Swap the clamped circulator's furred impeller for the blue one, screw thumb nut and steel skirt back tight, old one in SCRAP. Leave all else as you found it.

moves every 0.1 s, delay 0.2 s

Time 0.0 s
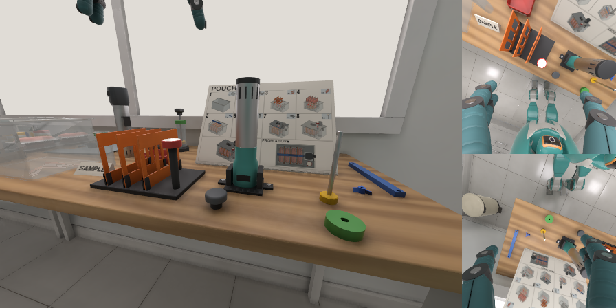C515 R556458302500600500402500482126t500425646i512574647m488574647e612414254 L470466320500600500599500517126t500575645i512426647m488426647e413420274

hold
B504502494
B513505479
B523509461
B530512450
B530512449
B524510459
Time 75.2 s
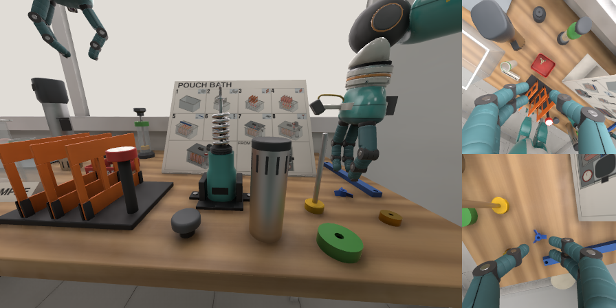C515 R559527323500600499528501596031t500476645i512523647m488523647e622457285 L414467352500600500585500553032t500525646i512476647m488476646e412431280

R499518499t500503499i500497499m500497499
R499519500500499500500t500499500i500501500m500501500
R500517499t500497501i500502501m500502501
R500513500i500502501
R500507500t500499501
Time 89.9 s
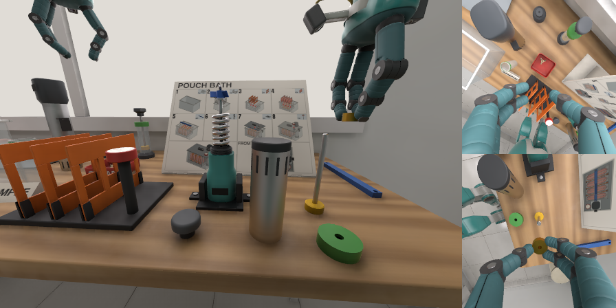C515 R543498310500600500513500599013t500484645i512517647m488512646e617447287 L414467352500600500585500553032t500525646i512476647m488476646e412431280

R444470519500461500500
R444470519500461500500
R446472518501461500500e442488518
R450477517501462501500t500518492i500483493e448485510
R462489513500467501500e462490505
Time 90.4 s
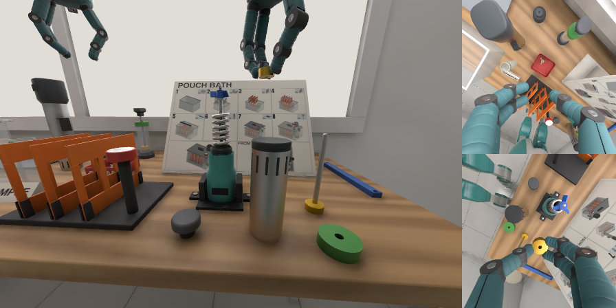C515 R513481320500600499444501583013t500484645i512517647m488512646e587443307 L414467352500600500585500553032t500525646i512476647m488476646e412431280

R480505507500476500500
R494512503501486500500t500516493i500485494m500489495
R500507501t500513495i500487495m500492496
hold
Rm500492497
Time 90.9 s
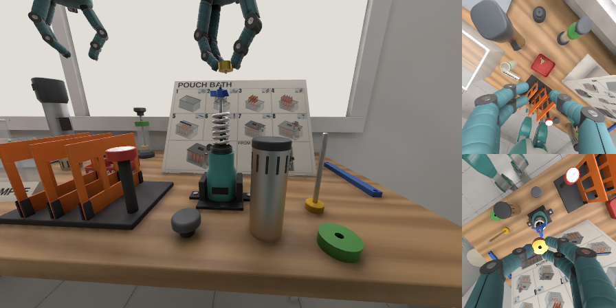C515 R499480325500600500413500550013t500484645i512517647m488512646e570440311 L414467352500600500585500553032t500525646i512476647m488476646e412431280

hold
hold
hold
hold
R497505495
R494510491
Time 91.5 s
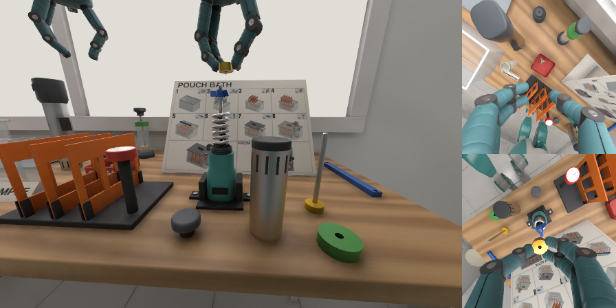C515 R499480325500600500414500550014t500484645i512517647m488512646e570440311 L414467352500600500585500553032t500525646i512476647m488476646e412431280

R494512492
R496511495
R498507497
hold
hold
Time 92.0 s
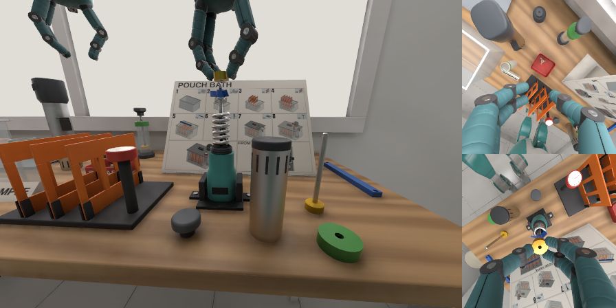C515 R497484322500600500414500550014t500484645i512517647m488512646e569442311 L414467352500600500585500553032t500525646i512476647m488476646e412431280

hold
R500501500
R499502501
hold
R500502500
R500503500
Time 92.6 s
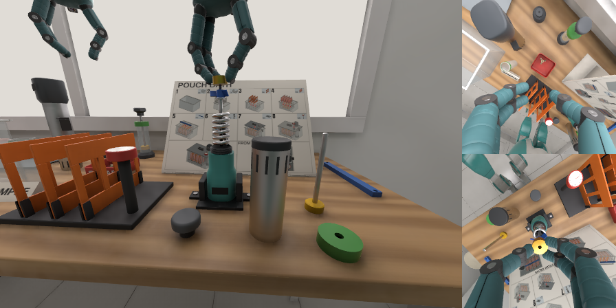C515 R497485322500600500414500550014t500484645i512517647m488512646e569442312 L414467352500600500585500553032t500525646i512476647m488476646e412431280

R500504500
R500504500
R500504500
R500500500t500516494i500486495m500492497
Rt500516493i500485494m500491496
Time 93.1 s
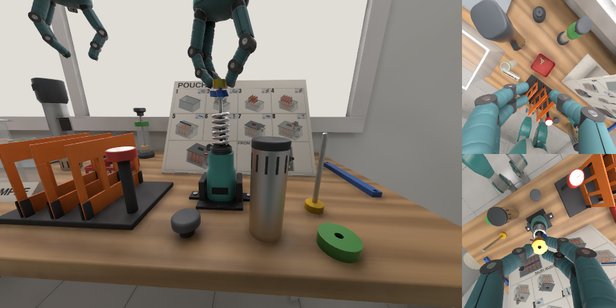C515 R497487322500600500414500550013t500484645i512516646m488511646e569443312 L414467352500600500585500553032t500525646i512476647m488476646e412431280

hold
Rm500491497
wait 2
R500500500500510500500t500514494i500487495m500493497
R500501500500521500500t500514495m500494498
R501501499500536500500
R501501499500549500500t500515494m500493497
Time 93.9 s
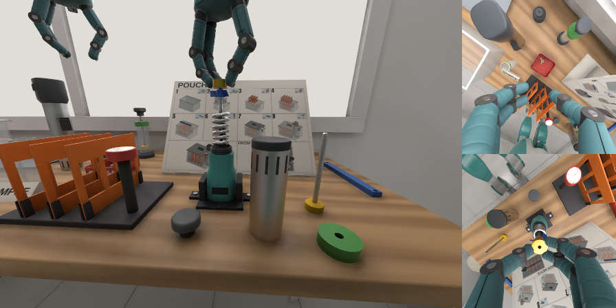C515 R497487321500600500419500559013t500484645i512516646m488511646e569443312 L414467352500600500585500553032t500525646i512476647m488476646e412431280

R501501499500556500500t500517493i500485495m500491497e503490496
R501501499500557500500t500518492i500484494m500490496
R501501499500557500500t500519491i500483493m500490496
R500501499500557500500e502488495
R500501499501557500500
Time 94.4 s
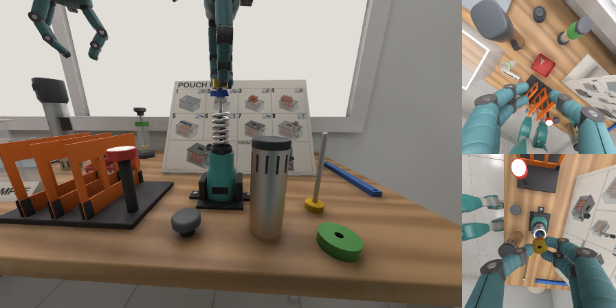C515 R497487321500600500498500600012t500484645i512517646m488510646e570439310 L414467352500600500585500553032t500525646i512476647m488476646e412431280

R500501500501557500500
R500500500500557500500
R500500500500558500500e499489495
R500501500500557500500
R501501500500557500500
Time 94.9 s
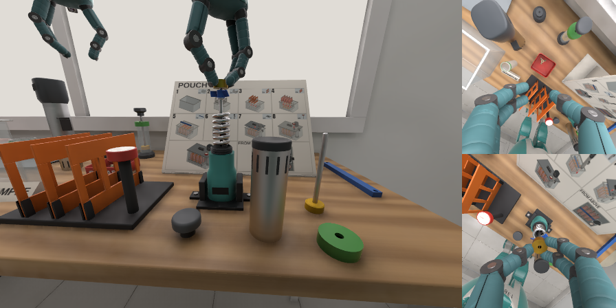C515 R497487320500600500586500551012t500484645i512517646m488510646e570434308 L414467352500600500585500553032t500525646i512476647m488476646e412431280

R501500500500557500500e498487494
R501500500500557500500m500493497
R501501501500557500500
R501501501500557500500e496488493
R501500501500557499500
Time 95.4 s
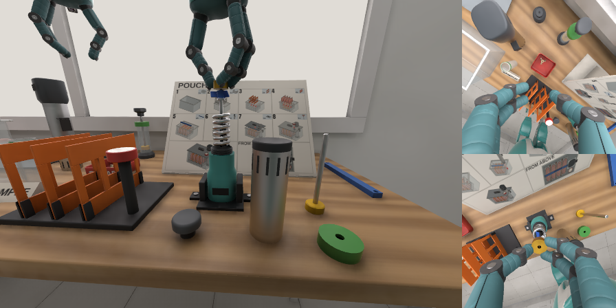C515 R496487320500600500587501451012t500484645i512516646m488509645e569428305 L414467352500600500585500553032t500525646i512476647m488476646e412431280

R501500501500557500500
R501501501500557500500
R502501500500557500500e497487492
R502500500500557500500
R502500500500557500500
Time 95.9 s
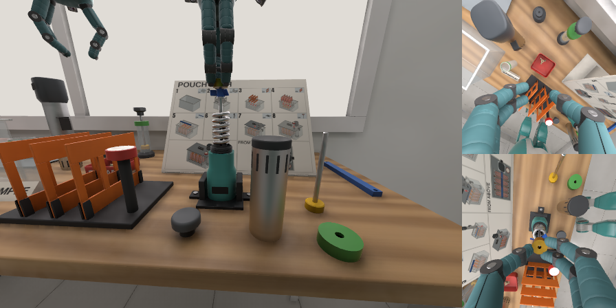C515 R495487321500600500500500400012t500484645i512516646m488509645e567422302 L414467352500600500585500553032t500525646i512476647m488476646e412431280

R502501500500557500500e496487491
R502501500500557500500
R502500500500557500500
R502500500500553500500e495487489
R501500500500533500500
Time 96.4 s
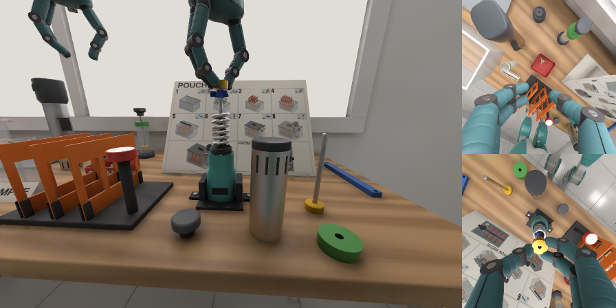C515 R496487322500600500413500450012t500484645i512516646m488510646e565415297 L414467352500600500585500553032t500525646i512476647m488476646e412431280

R501500500500512500500t500517493i500484494m500495498
R500500500t500514494i500487495m500497499
hold
R500500499t500510496i500490496m500497499
R501500498500499500500t500504499i500496499m500499500
R502500497500498500500t500499500i500501500m500501500
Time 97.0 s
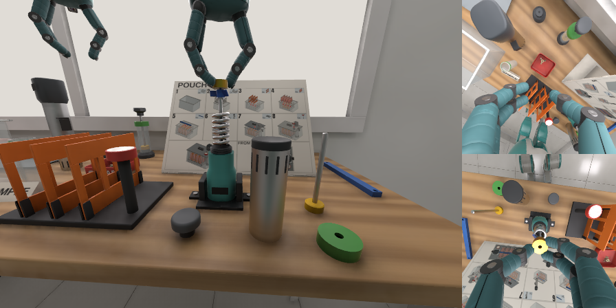C515 R497487322500600500401500489012t500484645i512517646m488511646e563411294 L414467352500600500585500553032t500525646i512476647m488476646e412431280

R502500497500496500500t500498500i500502500m500502500
R501500497500492500500t500497500i500502500m500503500
R501500498500486500500t500496500i500503500m500503500
R501500498500477500500t500493500i500506500m500509500
R500500499499463499500t500495500i500503500m500510500
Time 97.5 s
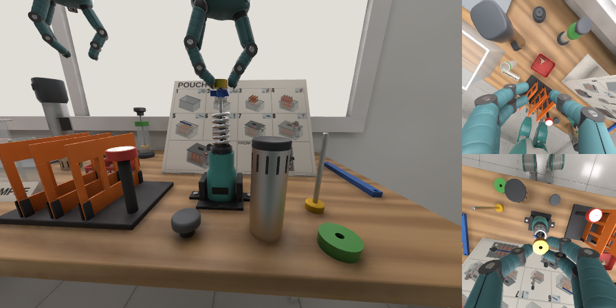C515 R497487321500600500402500480019t500481645i512520646m488515647e565411294 L414467352500600500585500553032t500525646i512476647m488476646e412431280

R499501500499450499500i500501500m500510499
R499500501500445500500m500505500e504512509
R499500500500444500500m500501500
R499500499500444500500m500498500
R499500500500444500500m500498500
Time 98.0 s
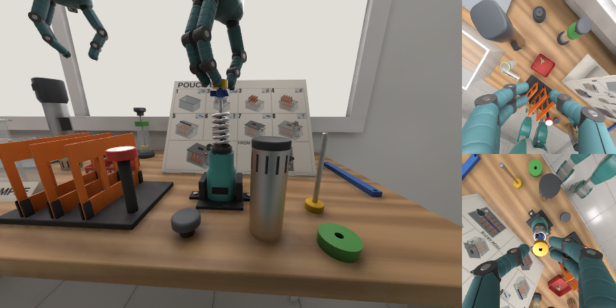C515 R497487321500600500446500416031t500476645i512523646m488525646e567417298 L414467352500600500585500553032t500525646i512476647m488476646e412431280

R499500500500444500500e502510507
R499500500500443500500
R499500499500443500500
R500501499500444499500
R500500499500444499500e501510505
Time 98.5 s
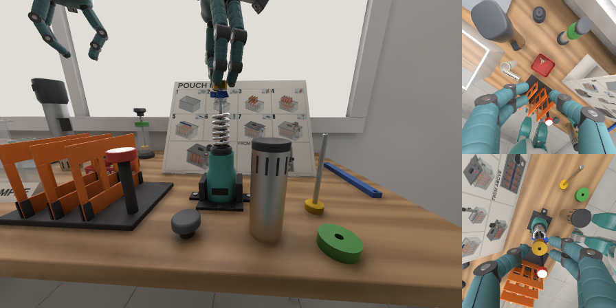C515 R496487321500600500546500411030t500476645i512523646m488524646e568423303 L414467352500600500585500553032t500525646i512476647m488476646e412431280

R499500498500444500500
R500500498500443500500
R500500499500443500500e502510505
R501501499499444500500
R501500499500444500500
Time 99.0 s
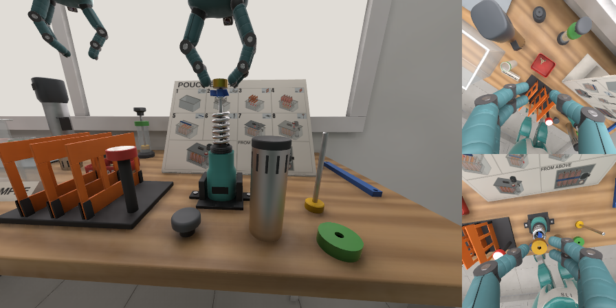C515 R496487320500600501600500495030t500476645i512523646m488523646e569429306 L414467352500600500585500553032t500525646i512476647m488476646e412431280

R501500500500444500500e502509504
R501500500500444499500
R501500500500443499500
R500501500500443500500
R501500500500444500500e501508503
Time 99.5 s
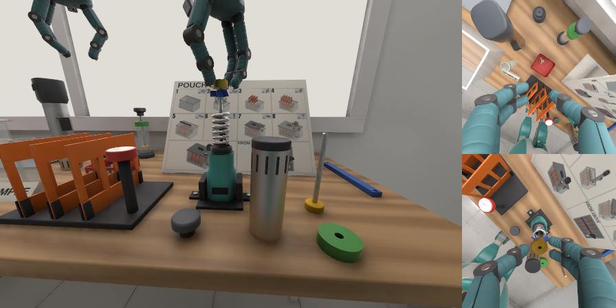C515 R497487320500600500555500583030t500476645i512523646m488523646e570435309 L414467352500600500585500553032t500525646i512476647m488476646e412431280

R501500500499444500500
R501500501500444500500
R500501501500443500500
R500500501500443499500e498508503
R500500501500448499500
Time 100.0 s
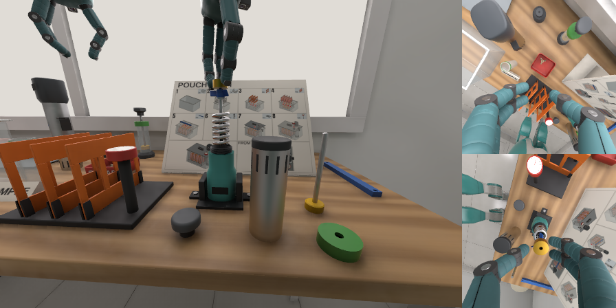C515 R497487320499600500456499590030t500476645i512523646m488523646e570441311 L414467352500600500585500553032t500525646i512476647m488476646e412431280

R500500501500467500500
hold
R500500500500498500500
hold
R500499499t500504500i500496500m500497500
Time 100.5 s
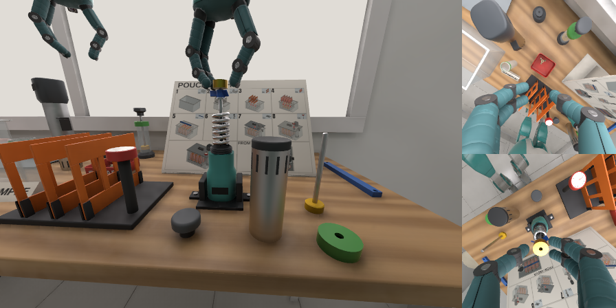C515 R497487321500600500412500548030t500476645i512523646m488523646e570444312 L414467352500600500585500553032t500525646i512476647m488476646e412431280

Rt500505500i500495500m500496500
R501499500500501500500t500505500m500496500
R501499500500502500500t500505500i500495500m500496500
R501499500500503500500t500505500i500495500m500496500
R500500500500504499500t500505500i500500499m500496500
R501500500500507499500t500505500i500500499m500496500
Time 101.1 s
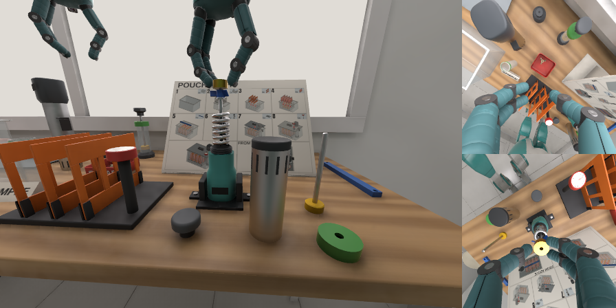C515 R497487321500600500413500549021t500481645i512519647m488520646e570444312 L414467352500600500585500553032t500525646i512476647m488476646e412431280

R501500500500514500500t500502499i500496499m500499500
R500500500500522501500t500506497i500492498m500495498e501494498
R500500499500536500500t500508496i500489497m500493497
R500500499500549500500t500509496
R500500499500555500500t500509496i500489497m500493498
